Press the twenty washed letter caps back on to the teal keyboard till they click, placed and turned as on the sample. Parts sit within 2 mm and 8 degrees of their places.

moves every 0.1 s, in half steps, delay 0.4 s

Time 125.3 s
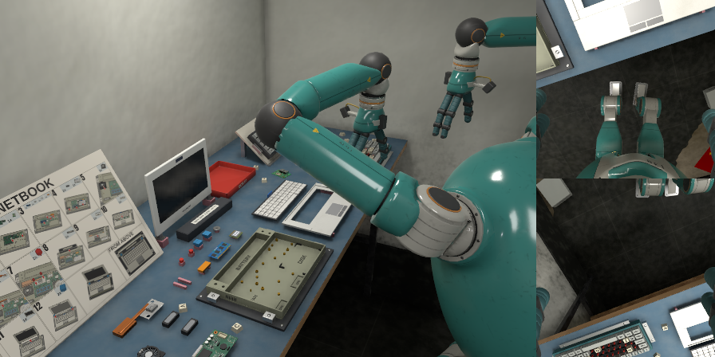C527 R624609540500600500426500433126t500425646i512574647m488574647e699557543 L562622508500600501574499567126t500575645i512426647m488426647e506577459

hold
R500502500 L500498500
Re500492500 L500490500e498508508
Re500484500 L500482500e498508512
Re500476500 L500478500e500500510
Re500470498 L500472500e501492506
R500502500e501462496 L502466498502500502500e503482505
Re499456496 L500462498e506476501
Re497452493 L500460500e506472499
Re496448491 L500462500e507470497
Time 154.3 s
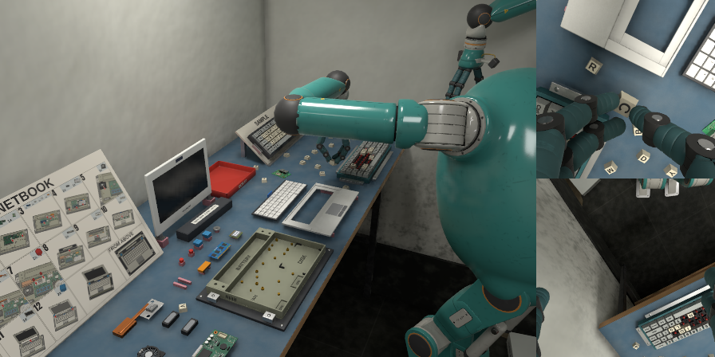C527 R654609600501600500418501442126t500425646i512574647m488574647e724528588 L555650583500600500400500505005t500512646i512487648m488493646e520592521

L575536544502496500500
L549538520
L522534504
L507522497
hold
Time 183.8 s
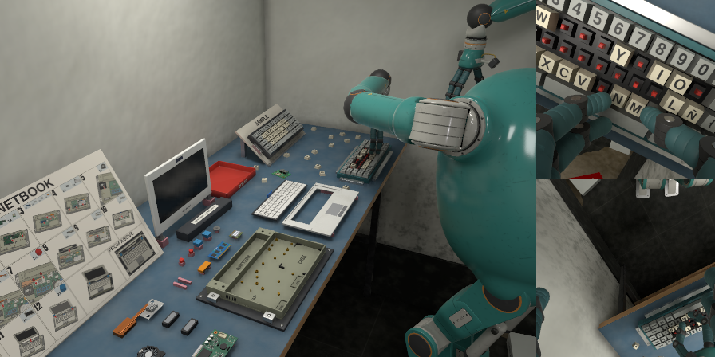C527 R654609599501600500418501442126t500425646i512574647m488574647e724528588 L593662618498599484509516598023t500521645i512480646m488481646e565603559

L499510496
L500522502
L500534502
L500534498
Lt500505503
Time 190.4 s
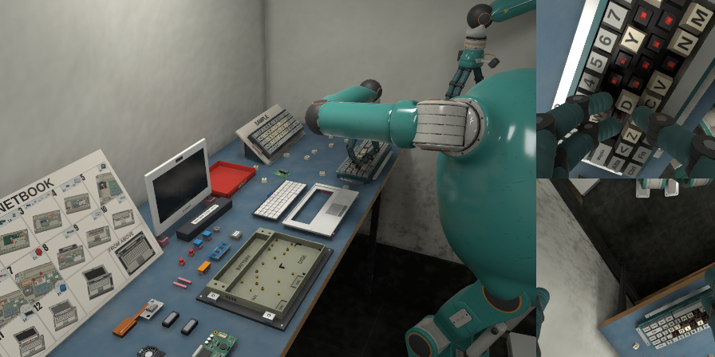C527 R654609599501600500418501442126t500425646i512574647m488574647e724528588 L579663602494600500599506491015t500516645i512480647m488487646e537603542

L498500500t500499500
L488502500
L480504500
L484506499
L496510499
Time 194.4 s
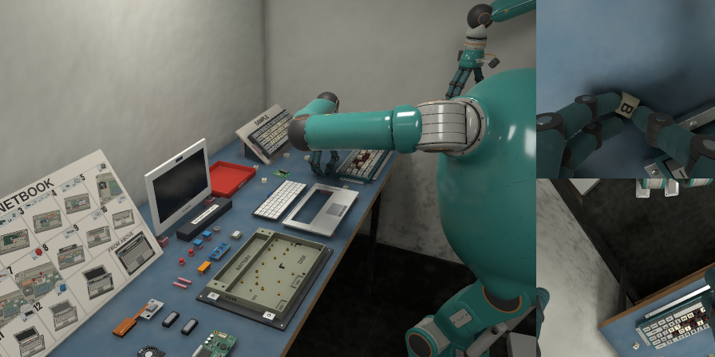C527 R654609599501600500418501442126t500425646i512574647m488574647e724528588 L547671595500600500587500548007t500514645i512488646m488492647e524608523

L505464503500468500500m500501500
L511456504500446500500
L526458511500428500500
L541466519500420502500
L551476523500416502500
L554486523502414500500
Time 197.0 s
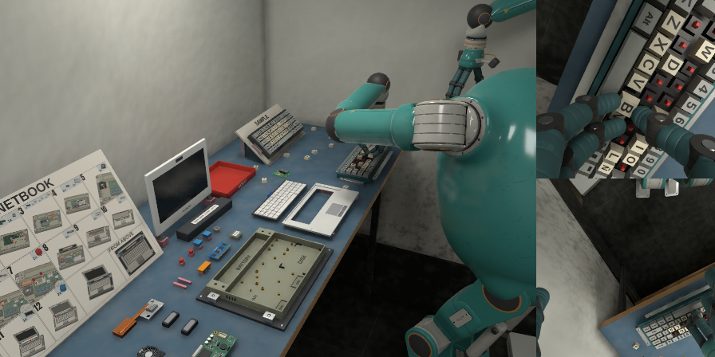C527 R654609600501600500418501442126t500425646i512574647m488574647e724528588 L589661613500600500400500502006t500514645i512488647m488493646e551613549

Lt500505500i500496500m500495500
L500498500500500498500t500506500i500493500m500489500
L503494495498500481500t500504500i500492500
L506490489497500467500i500496500
L504492491499500475500i500499500m500496501
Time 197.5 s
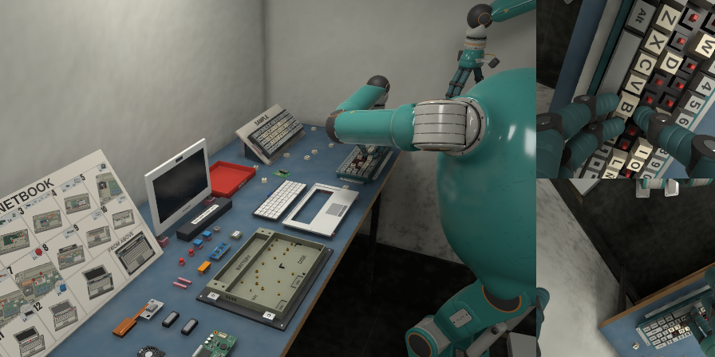C527 R654609600501600500418500442126t500425646i512574647m488574647e724528588 L589663613500600500400500510011t500517645i512486647m488491646e551614549

hold
hold
hold
L512502500
L521504498
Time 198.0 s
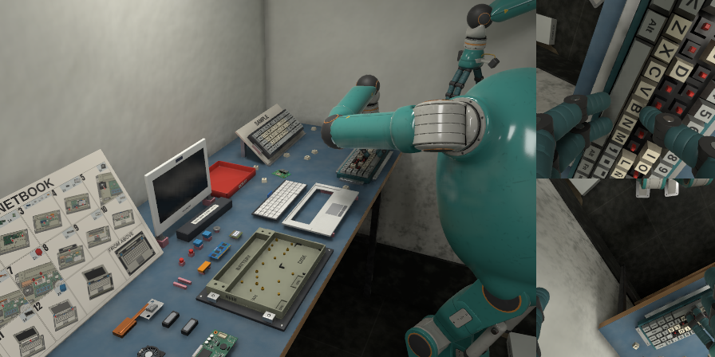C527 R654609599501600500418501442126t500425646i512574647m488574647e724528588 L590661611517599499402517510023t500520645i512480647m488481646e548616546

L516506499
L504510501
L498522502
L496534499
L500532500t500503502
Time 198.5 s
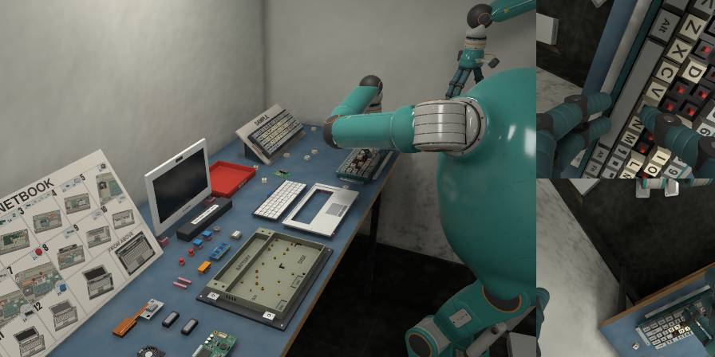C527 R654609600501600500418500442126t500425646i512574647m488574647e724528588 L594662611516599499402516510023t500520645i512480647m488481647e549617546

Lt500506504
L506528499t500508505
Lt500509505
L506524499t500511506
L505508497t500512506
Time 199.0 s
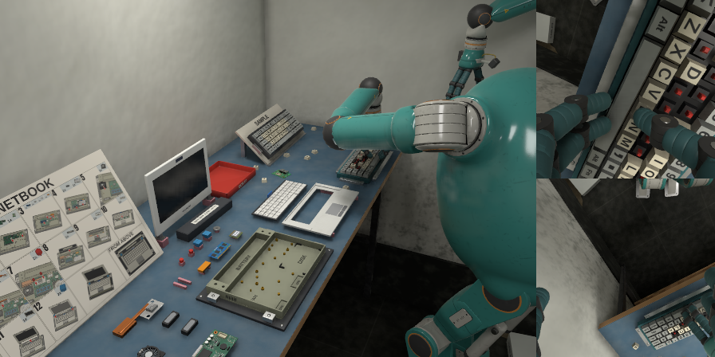C527 R654609599501600500418501442126t500425646i512574647m488574647e724528588 L592664611515599500402515509018t500515642i512480647m488481647e549617546

L500492492498502498500t500512506
L479478471498502502500t500511504
L459468451499502504500
L446472432501504504500t500498499e430476451
L440486423501506506500t500494498e420462441
L439494420500506508500t500494498e428470434
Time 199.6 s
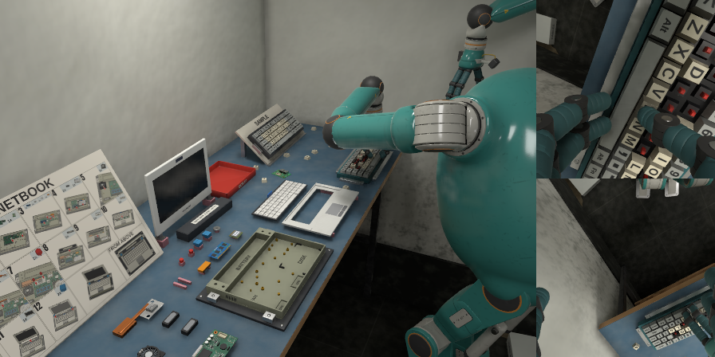C527 R654609600501600500418500442126t500425646i512574647m488574647e724528588 L592662610515599499402515510026t500523647i512480647m488481647e547617545

L439500420498506508500t500496498
L439506420498506508500
L440508423500506508500
L448520432500506508500
L458532445499504506500
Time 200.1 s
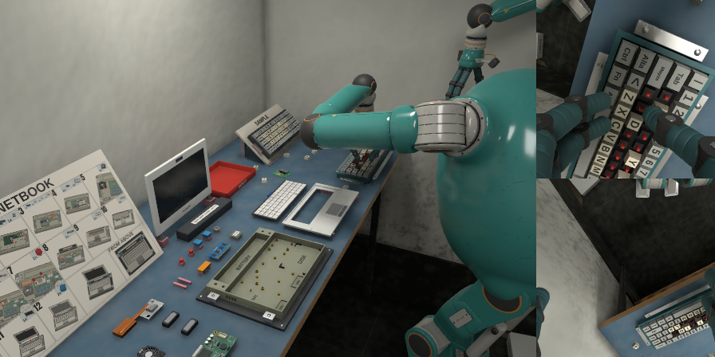C527 R654609600500600500418500442126t500425646i512574647m488574647e724529589 L577657591508600500401508515025t500522646i512480647m488481647e528611528

L476536469499504504500
L490534488499504504500
L498522498
hold
hold
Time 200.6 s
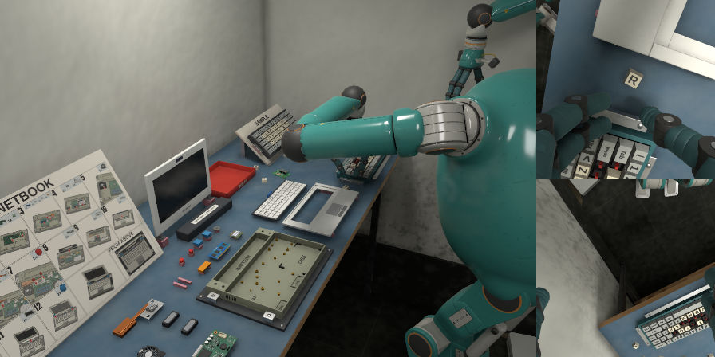C527 R654609599500600500418500442126t500425646i512574647m488574647e724529588 L562662573501600500402501519023t500520645i512480647m488481647e519611511

hold
L500516500500498500500t500495500i500506500m500506500
L500528502500496500500
L500526500t500495500i500506500m500506500
L500516500t500495500i500506500m500506500
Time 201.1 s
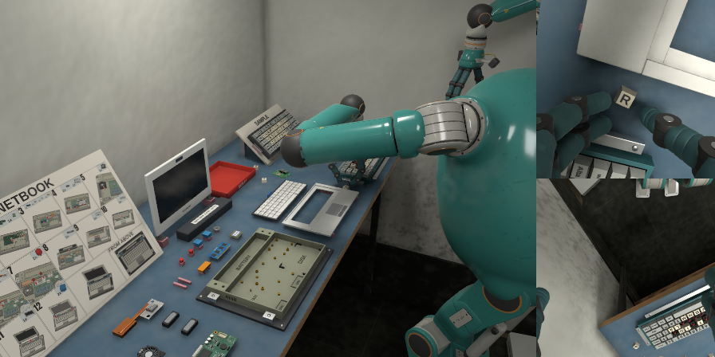C527 R654609600500600500418500442126t500425646i512574647m488574647e724529588 L562666572500600500402500521023t500520645i512480647m488481647e519613510

L500508500t500495500i500506500m500506500
Lt500495500i500506500m500506500
Lt500501500i500501500m500506500
Li500500499m500506499
Lt500496498i500504498m500501499
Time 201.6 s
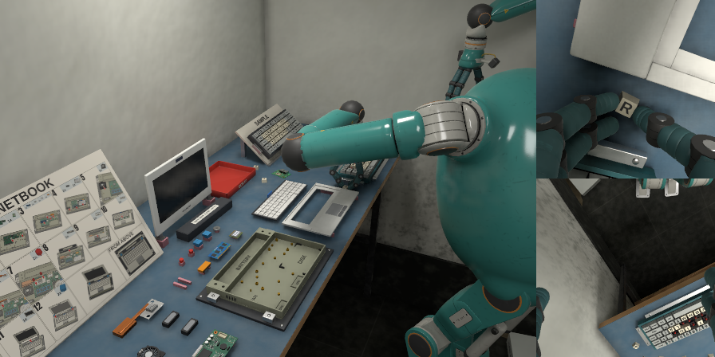C527 R654609599500600500418500442126t500425646i512574647m488574647e724528588 L562670572500600500402500519009t500514646i512487647m488488647e520615510

hold
L498502500t500496499i500505499
L500488500500502500500
L500470502500510500500
L505452513500528500500
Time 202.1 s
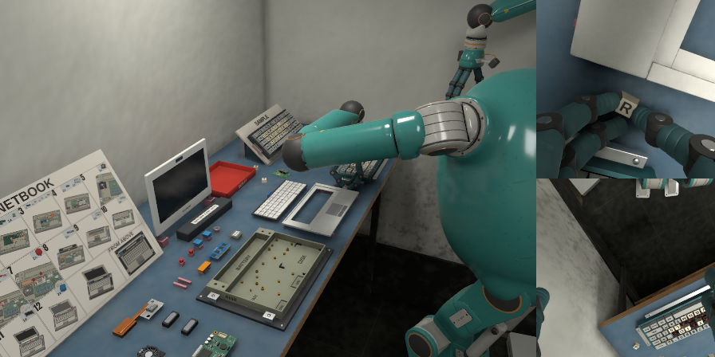C527 R654609599501600500418500442126t500425646i512574647m488574647e724529589 L562670572500600500402500519006t500513645i512487647m488494646e520615510

L511446527500546500500
L521456549500560500500
L529470567498568500500
L534484574498572500500
L533490576500572500500
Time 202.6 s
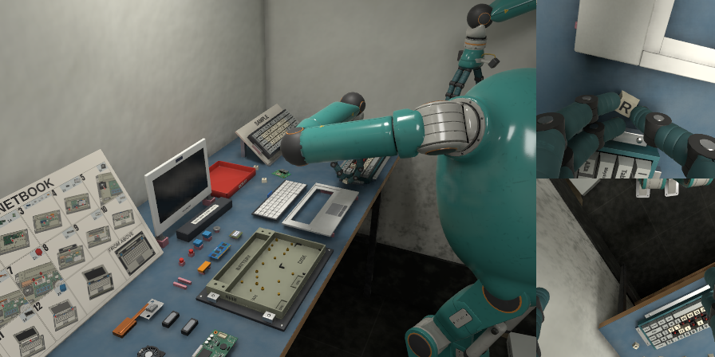C527 R654609599501600500418501442126t500425646i512574647m488574647e724529588 L563663574500600500406500534005t500513645i512487647m488493646e520612512

L533496578502572498500
L533500578502572498500
L531506570500566500500
L526510560500558500500
L517518538502546500500
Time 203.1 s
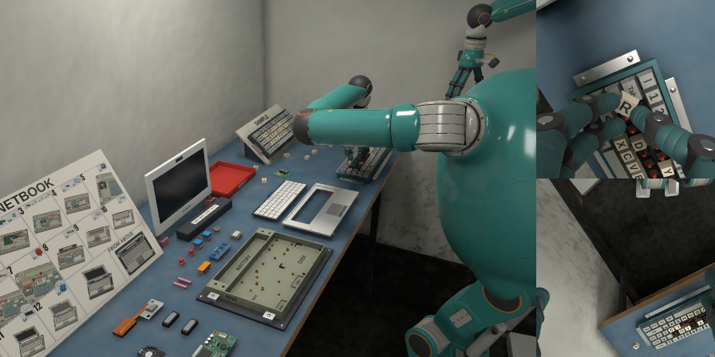C527 R654609600501600500418501442126t500425646i512574647m488574647e724528588 L572657595500600500452500587005t500513645i512487647m488493646e530605533

L509522518502532500500
L503514507500516500500
hold
L500500500
hold
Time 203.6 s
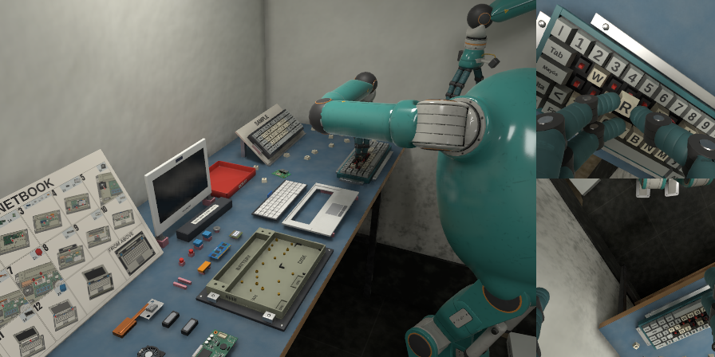C527 R654609600501600500418501442126t500425646i512574647m488574647e724528588 L578660608500600500499500600005t500513645i512487647m488493646e540604544

L500502500500502500500t500498500i500504499
L500510500500508500500t500499500i500501500
L500516500500514500500t500501500i500499500m500499500
L500512498500510500500t500502500i500498500m500497500
L500506500t500504499i500497499m500496500
L500502500t500504499i500496499m500495500
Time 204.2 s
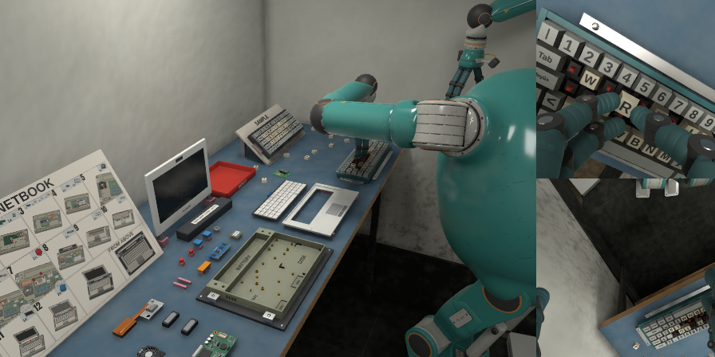C527 R654609600501600500418500442126t500425646i512574647m488574647e724529588 L578661609500600500501500600005t500513646i512487647m488493646e540605544

L500498500498500500500t500506500i500494500m500490501
L495492497482500500500i500496500
L489488494467500501500
L493492494477500503500m500497500
L496496497491500502500
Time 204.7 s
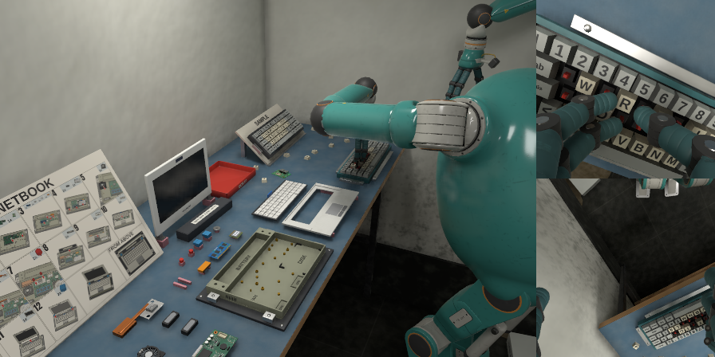C527 R654609600501600500418500442126t500425646i512574647m488574647e724529588 L578663608500600500508500600014t500517645i512484647m488489646e540605544

L498498500
hold
L500502498
L498502487
L497502477
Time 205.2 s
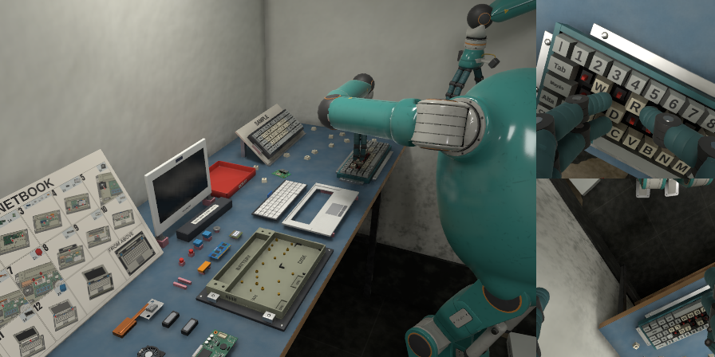C527 R654609600501600500418500442126t500425646i512574647m488574647e724528589 L577662607498599483508517598023t500521646i512480647m488481647e546603549

L497504483
L499510496
L502522502
L502534502
L500534498
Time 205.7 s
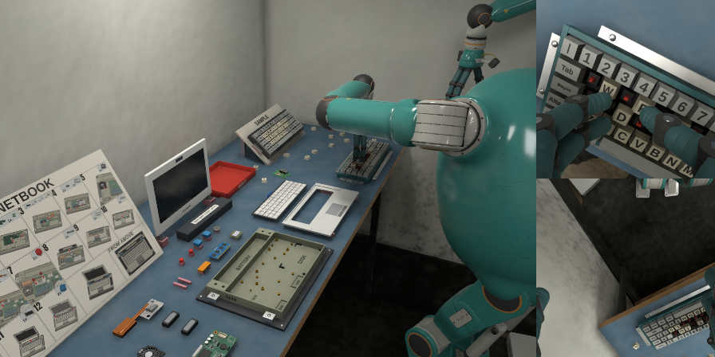C527 R654609600501600500418500442126t500425646i512574647m488574647e724529589 L576662604498599483508517598023t500521646i512480647m488481647e543603547

Lt500507504
L500526492t500510505
Lt500511506
L500522492t500513506
L496506491t500515506
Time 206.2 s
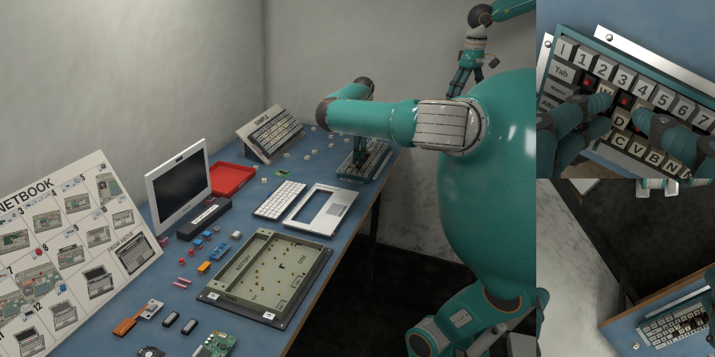C527 R654609599501600500418500442126t500425646i512574647m488574647e724528589 L576664605498599485508515599016t500513642i512480647m488481647e544604547

L486488489496500499500t500516506
L454476485498500498500t500515505
L420470480501500496500
L397476473503500496500t500496499
L386486469505500497500t500492497
L380492467505500495500t500492497
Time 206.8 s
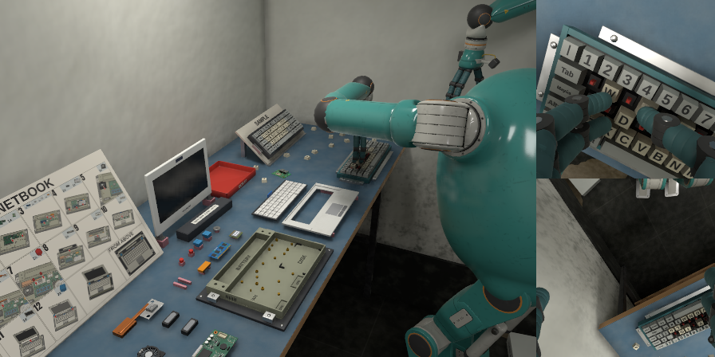C527 R654609599501600500418501442126t500425646i512574647m488574647e724529589 L575662604499599484508516598024t500522646i512480647m488481647e542604546

L380494469505500495500t500495498
L380498469505500495500
L380500469507500497500
L380504467505498497500
L382504470505498497500
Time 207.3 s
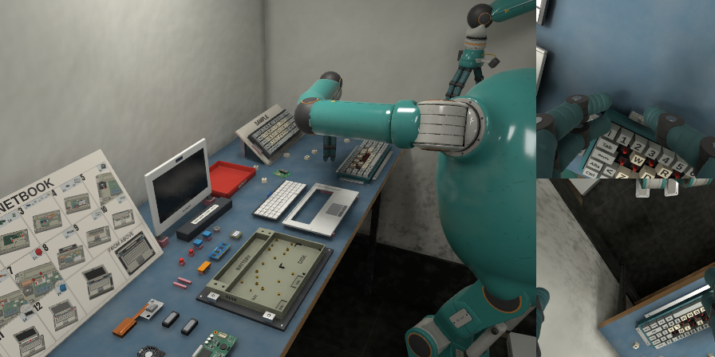C527 R654609600500600500418500442126t500425646i512574647m488574647e724529589 L544657596503599488508511599025t500522646i512480647m488481647e525599528

L393508472505500497500
L411514478505500497500
L442522486504500499500
L471526492
L489518496502500500500
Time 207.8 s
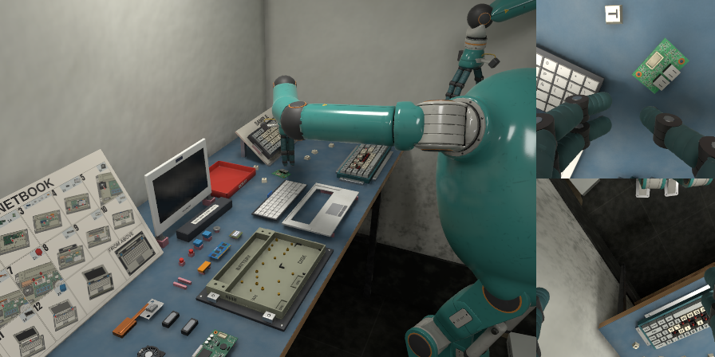C527 R654609599500600500418500442126t500425646i512574647m488574647e724529588 L514657589506600493508506599023t500521645i512480647m488481647e519598519

hold
hold
hold
L500504502502486502500
L497510504501470506500
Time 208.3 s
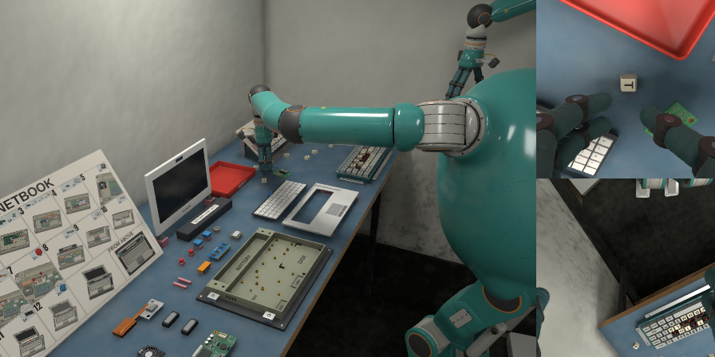C527 R654609600501600500418500442126t500425646i512574647m488574647e724529588 L500662586508600496508503600023t500521645i512480647m488481647e519600516

L495512503502454509500
L497514505502444511500
L497512504500450508500
L497510504501464506500
L500504502501480504500
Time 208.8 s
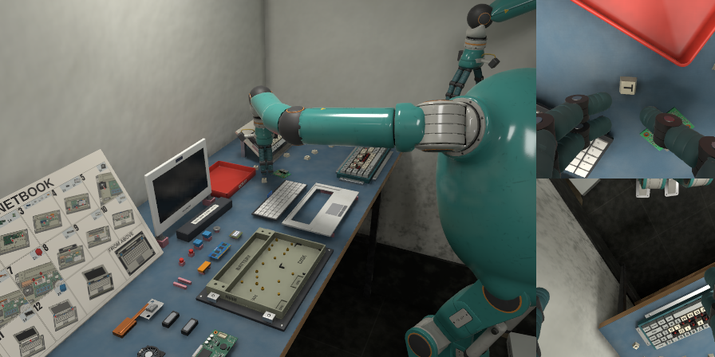C527 R654609600501600500418500442126t500425646i512574647m488574647e724529588 L500663586506600498492502600023t500521645i512480647m488481647e518600515

L500502500
hold
hold
L500516500t500496500i500505500m500505500
L498532500t500495500i500506500
